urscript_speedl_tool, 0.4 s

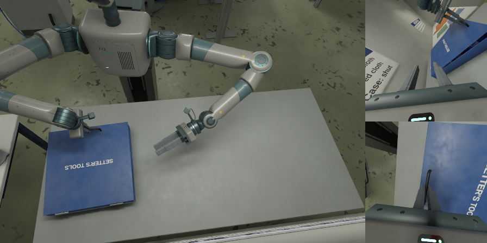R -442 1039 471, -4 97 25, 17 25 -95, 10. L -74 931 333, -85 19 -49, -23 70 67, 49. Base. Camera 2045, 3 89 45, 100 -4 0

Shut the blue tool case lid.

speedl(in_tool([0.002, 0.002, 0.009, 0.02, 0.01, 0.00]), a=5) # right
rq_move(242) # right
speedl(in_tool([-0.002, 0.001, 0.000, 0.00, 0.00, 0.00]), a=5) # left
rq_move(157) # left
set_base([0.000, 0.000, 0.000])
